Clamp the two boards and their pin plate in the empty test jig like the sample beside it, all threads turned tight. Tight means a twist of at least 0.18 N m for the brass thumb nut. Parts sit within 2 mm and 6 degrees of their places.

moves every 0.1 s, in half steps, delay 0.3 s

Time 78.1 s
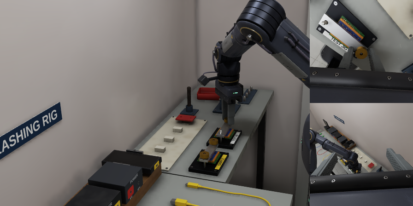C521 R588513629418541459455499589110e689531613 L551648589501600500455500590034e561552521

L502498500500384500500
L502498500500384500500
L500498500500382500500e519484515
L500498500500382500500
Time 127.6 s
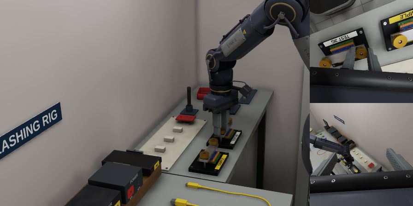C521 R588513629418541459455499589110e689532613 L543648568500600500413500450025e573543513

L502498502500608500500
L502498502500612500500
L502498502500610500500
L502498502500612500500
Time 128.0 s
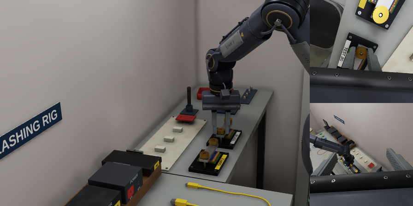C521 R588513629418541459455499589110e689532613 L542648568500600499404500529025e570547510

L502498502500610500500
L504498501500608498500e482524478
L504498501500608498500
L502500500500610500500
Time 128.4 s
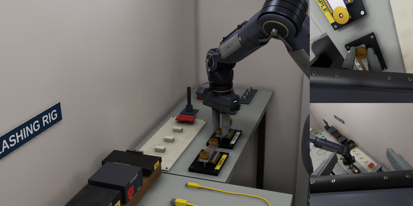C521 R588513629418541459455499589110e689532613 L542649568500600499458500591025e568550506

L502500500500610500500
L502500502500592500500
L502500502500576500500e487522484
L502500502500552500500
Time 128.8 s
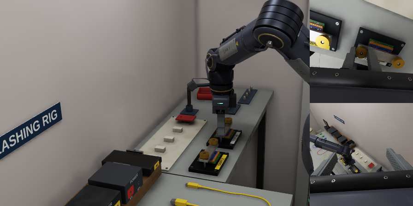C521 R588513629418541459455499589110e689532613 L542648568500600500536501593025e565555502

L502500502502532500500
L504500499500518500500
L504500499500512500500
hold
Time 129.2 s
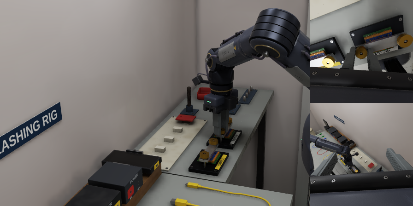C521 R588513629418541459455499589110e689532613 L542648568499600500576501565025e563558500

hold
L504500499500502498513
hold
L504500499500500500500
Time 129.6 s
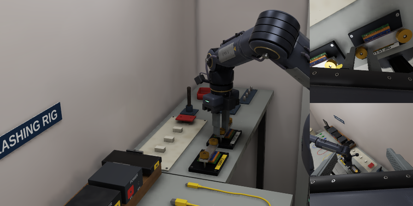C521 R588513629418541459455499589110e689532613 L542648568499600500580501560025e563558499

hold
hold
hold
hold
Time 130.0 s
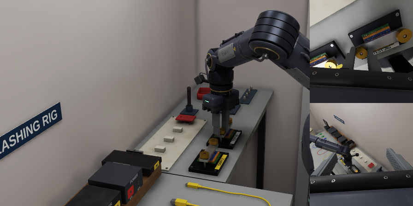C521 R588513629418541459455499589110e689532613 L543649568500600500580500560031e563559499

hold
L500494500
L502490500500500500503
L502482502500494500500
L503474506500482500500
L506478513500452500500
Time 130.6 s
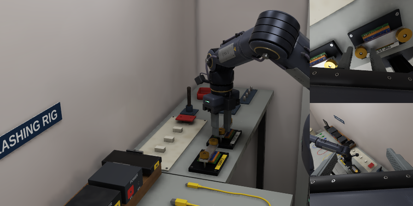C521 R588513629418541459455499589110e689532613 L543648568500600500580500560038e563558499

L511486521500426500500
L512494526500408500500
L513496528500398500500
L513498530500394500500e499484535
